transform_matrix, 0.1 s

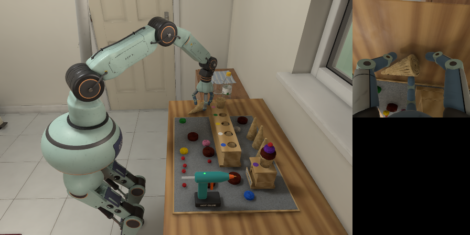R 481 332 781, -7 -4 -100, 88 -47 -5, 70, tips 0 -43 147, 37 22 147, -38 22 147. Base. Camera 305 -843 1487, 1 83 -56, 100 -3 -3
matrix: 0.463 0.883 -0.073 0.481 0.884 -0.467 -0.040 0.332 -0.070 -0.046 -0.997 0.781; gripper: 0.070; thumb: 0.000 -0.043 0.147; index: 0.037 0.022 0.147; middle: -0.038 0.022 0.147
base: 0.000 0.000 0.000

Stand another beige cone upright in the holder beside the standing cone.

matrix: 0.466 0.881 -0.081 0.481 0.881 -0.471 -0.051 0.333 -0.082 -0.047 -0.995 0.781
